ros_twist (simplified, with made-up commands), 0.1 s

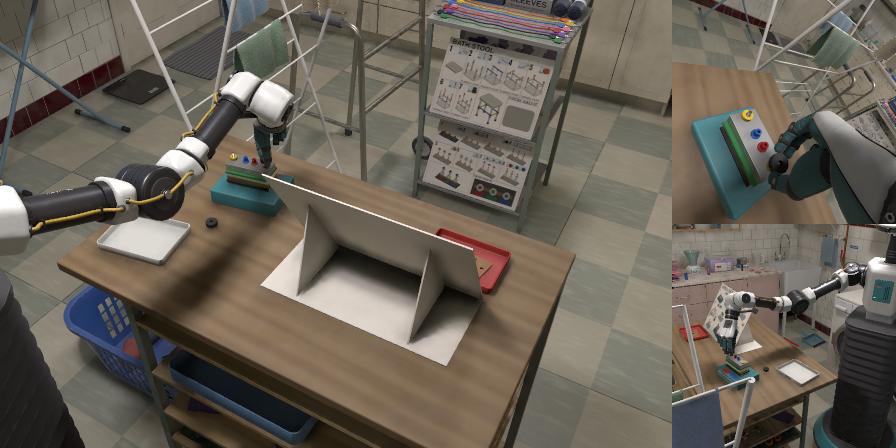R 617 -504 130, 0 0 -100, 95 30 0, 25, tips 15 26 125, 24 65 125, 6 65 126, -10 40 65, -22 39 59. Base. Camera -612 -786 993, 76 7 -65, 9 -100 -1

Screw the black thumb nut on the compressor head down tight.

twist: {linear: {x: -0.006, y: -0.008, z: 0.001}, angular: {x: 0.00, y: 0.05, z: 0.02}}
gripper: {position: 0.008}
thumb: {thumb_x: 0.009, thumb_y: 0.044, thumb_z: -0.009}
index: {index_x: 0.000, index_y: -0.022, index_z: -0.010}
middle: {middle_x: 0.000, middle_y: -0.022, middle_z: 0.000}
ring: {ring_x: 0.000, ring_y: 0.010, ring_z: -0.011}
little: {little_x: 0.000, little_y: 0.000, little_z: 0.000}
cmd_vel: {linear: {x: 0.000, y: 0.000}, angular: {z: 0.00}}
